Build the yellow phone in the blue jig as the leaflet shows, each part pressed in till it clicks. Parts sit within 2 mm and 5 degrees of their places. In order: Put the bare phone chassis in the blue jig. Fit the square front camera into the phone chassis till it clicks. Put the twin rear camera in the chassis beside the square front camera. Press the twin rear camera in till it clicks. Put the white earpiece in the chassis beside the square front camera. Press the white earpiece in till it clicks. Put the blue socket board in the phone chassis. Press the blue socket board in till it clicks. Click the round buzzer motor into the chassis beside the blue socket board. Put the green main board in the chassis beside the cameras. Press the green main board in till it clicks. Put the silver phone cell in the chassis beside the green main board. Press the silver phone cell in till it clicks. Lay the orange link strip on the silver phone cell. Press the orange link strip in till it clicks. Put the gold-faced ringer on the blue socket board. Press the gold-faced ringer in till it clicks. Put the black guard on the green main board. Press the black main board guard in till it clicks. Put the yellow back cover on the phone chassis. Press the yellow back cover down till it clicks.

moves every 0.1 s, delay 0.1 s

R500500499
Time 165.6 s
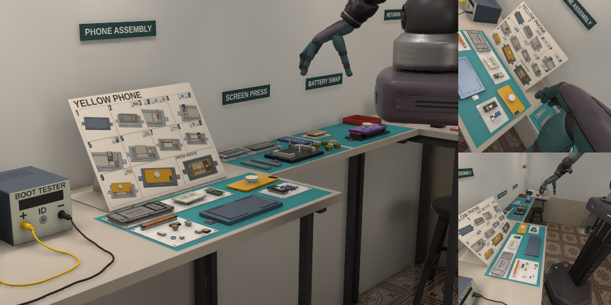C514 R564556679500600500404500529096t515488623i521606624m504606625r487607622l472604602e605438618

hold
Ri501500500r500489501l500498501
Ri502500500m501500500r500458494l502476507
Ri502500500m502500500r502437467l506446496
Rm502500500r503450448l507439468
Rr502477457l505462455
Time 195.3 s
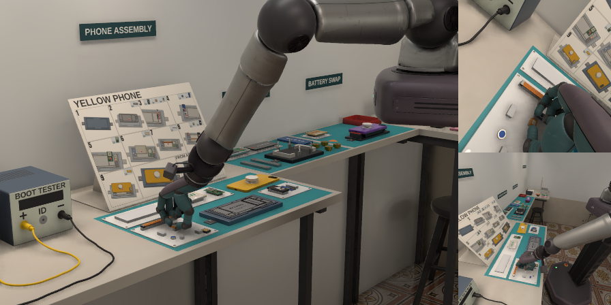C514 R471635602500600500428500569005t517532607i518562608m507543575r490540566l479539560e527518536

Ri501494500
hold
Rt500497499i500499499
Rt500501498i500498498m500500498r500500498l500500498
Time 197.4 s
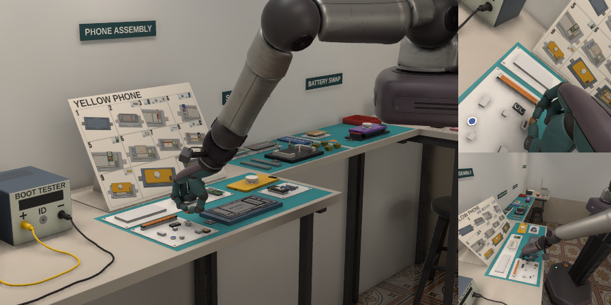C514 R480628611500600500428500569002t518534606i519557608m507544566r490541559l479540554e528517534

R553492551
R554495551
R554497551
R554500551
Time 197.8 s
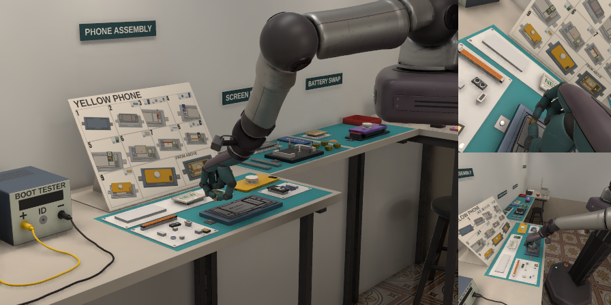C514 R497626627500600500428500569002t518534606i519557608m507544566r490541559l479540554e528526536

R553503550e489536535
R549506547e490536538
R544509541
R535512532
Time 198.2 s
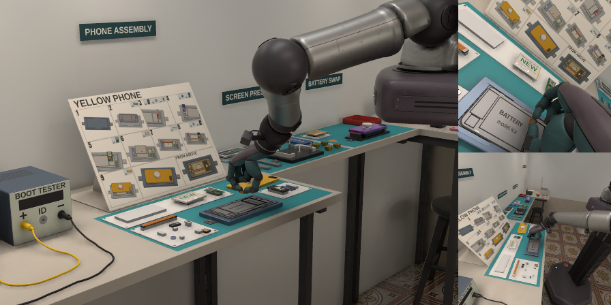C514 R512627642500600500428500569002t518534606i519557608m507544566r490541559l479540554e525538545

R525514523
R515511514
hold
hold
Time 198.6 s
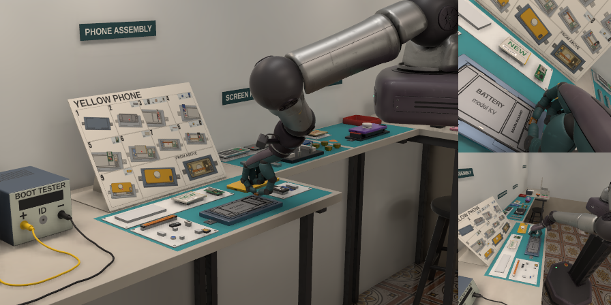C514 R520631649500600500428500569002t518534606i519557608m507544566r490541559l479540554e524546553

hold
hold
R502504500500499500500
R502507500500498500500
R502507500
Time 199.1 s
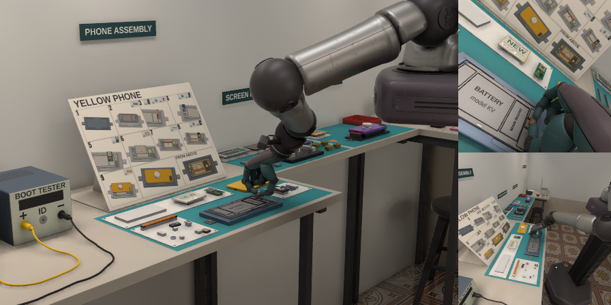C514 R520632650500600500427500569002t518534606i519557608m507544566r490541559l479540554e524547554

hold
hold
hold
hold
R501502501e493489509
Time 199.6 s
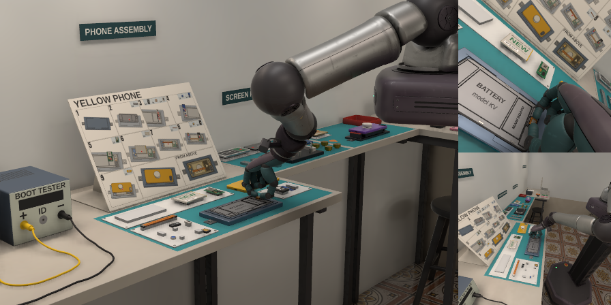C514 R520633649500600500426500568002t518534606i519557608m507544566r490541559l479540554e525549554

R501503501499500500500e489482515
R500503501
hold
R500502500e501502500
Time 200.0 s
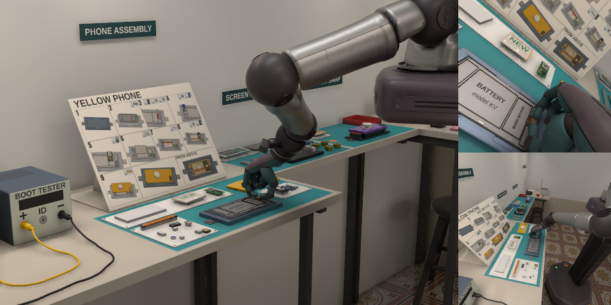C514 R520634650500600500426500568002t518534606i519557608m507544566r490541559l479540554e522545557

Re502504498
hold
hold
hold
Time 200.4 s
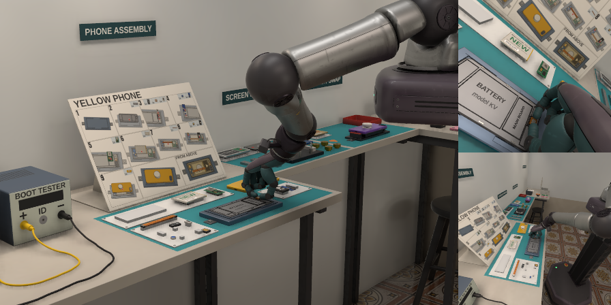C514 R520634650500600500426500568002t518534606i519557608m507544566r490541559l479540554e522545557

R500503500t500506497i501492496e498497502
R500504500t500512494i502487492e497495505
Rt501516492i503483490m500500499r499501498l500501499e497495505
Rm500500498l500501498
Rt501516491m500500497r500501498
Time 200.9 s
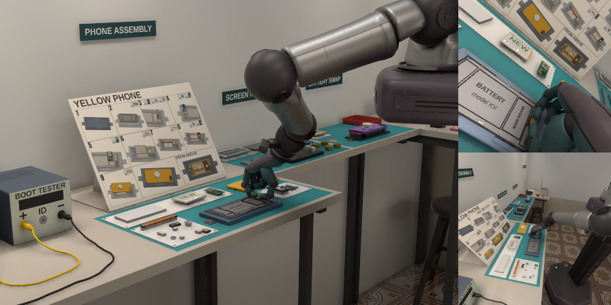C514 R520634650500600500427500568002t518534606i519557608m507544566r490542558l479541553e521544558

Ri503484489r500501498
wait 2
R501504500
Re499501501
Re498502501
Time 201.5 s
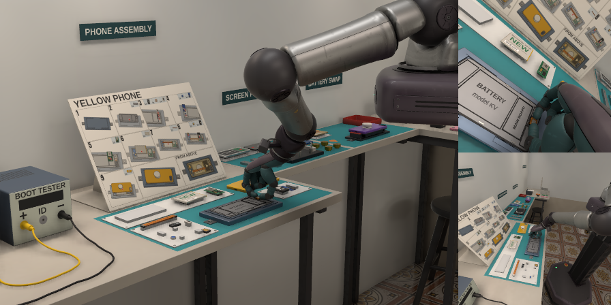C514 R520634650500600500426500568002t518534606i519557608m507544563r490543556l478541552e521543558

R501503500e497504500
Re497507498
Re497509497
Re497510497
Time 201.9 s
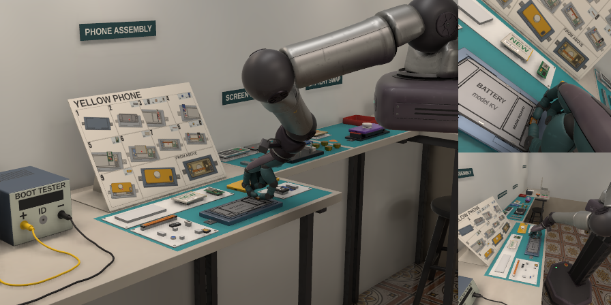C514 R520634650500600500426500568002t518534606i519557608m507544563r490543556l478541552e520543559

Re497510497
Re497510497
R501504500e497509498
Re498509498
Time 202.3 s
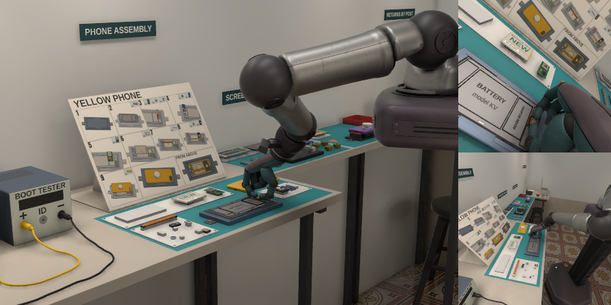C514 R520634650500600500426500568002t518534606i519557608m507544563r490543556l478541552e519546558

Re499508498
Re499507498
R501505500
hold
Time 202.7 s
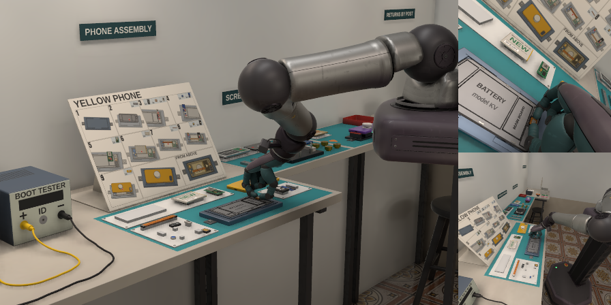C514 R520634650500600500426500568002t518534606i519557608m507544563r490543556l478541552e518548557

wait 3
R501507500
R501510500
R501512500
R501513500
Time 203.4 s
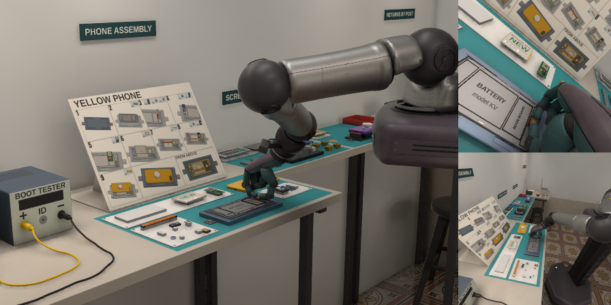C514 R520634650500600500426500568002t518534606i519557607m507544563r490543556l478541552e518548557

R501513500500499499500
Rt502517492i503483491m500501499l500501499
hold
R500511500
